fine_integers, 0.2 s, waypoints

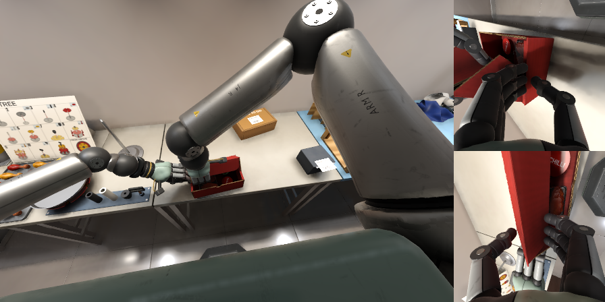R 459 48 149, 41 4 -91, -91 -7 -41, 47, tips 0 -31 145, 23 33 146, 0 33 146, -23 33 146. L 462 117 81, 6 -71 -70, -5 70 -71, 5, tips 0 12 145, 23 -12 147, 0 -11 147, -23 -11 147. Base. Head -9 52. Camera 127 -9 666, 61 -9 -78, -15 -99 0
45922,4811,14877,-20591,18985,-3975,4696,0,-3133,14468,2303,3307,14635,0,3332,14639,-2303,3345,14632,46198,11746,8123,-1078,28611,-11971,516,0,1158,14491,2303,-1158,14712,0,-1128,14698,-2303,-1086,14688,0,0,0,-1503,9013

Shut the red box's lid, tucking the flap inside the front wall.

45172,4653,13553,-19863,18300,-4966,3148,0,-2733,14368,2303,2907,14635,0,2832,14639,-2303,2845,14632,46166,11780,7405,-1138,28754,-11781,0,0,1145,14494,2303,-658,14512,0,-659,14508,-2303,-707,14592,14,10,2,-1477,9016
